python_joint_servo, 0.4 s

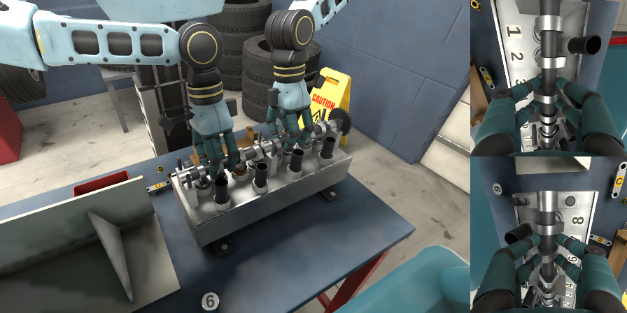R joints 74 28 -95 105 -119 80 80, 450 -48 155, 21 0 -98, -98 -1 -21, 20, tips 19 -18 131, 19 18 131, -19 17 131, -19 -18 132. L joints 90 40 -113 113 -112 67 80, 449 128 153, 21 0 -98, 98 1 21, 19, tips 19 17 131, 19 -18 131, -19 -18 131, -19 18 131. Torso joints 803. Base. Camera 800 -191 509, -66 35 -66, 47 89 0
right.servo_j([1.298, 0.481, -1.652, 1.829, -2.070, 1.394, 1.397])
right.gripper.move(0.020)
right.move_thumb(0.019, -0.018, 0.131)
right.move_index(0.019, 0.018, 0.131)
right.move_middle(-0.019, 0.017, 0.131)
right.move_ring(-0.019, -0.018, 0.132)
left.servo_j([1.576, 0.697, -1.968, 1.970, -1.954, 1.164, 1.399])
left.gripper.move(0.019)
left.move_thumb(0.019, 0.017, 0.131)
left.move_index(0.019, -0.018, 0.131)
left.move_middle(-0.019, -0.018, 0.131)
left.move_ring(-0.019, 0.018, 0.131)
torso.move(0.803)
base.move(0.000, 0.000, 0.000)

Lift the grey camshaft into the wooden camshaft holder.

right.servo_j([1.298, 0.482, -1.653, 1.832, -2.071, 1.395, 1.400])
right.gripper.move(0.001)
right.move_thumb(0.019, 0.006, 0.120)
right.move_index(0.019, -0.015, 0.114)
right.move_middle(-0.019, -0.016, 0.113)
right.move_ring(-0.019, 0.016, 0.112)
left.servo_j([1.576, 0.698, -1.969, 1.974, -1.957, 1.165, 1.402])
left.gripper.move(0.000)
left.move_thumb(0.019, -0.003, 0.123)
left.move_index(0.019, 0.009, 0.118)
left.move_middle(-0.019, 0.010, 0.117)
left.move_ring(-0.019, -0.010, 0.118)
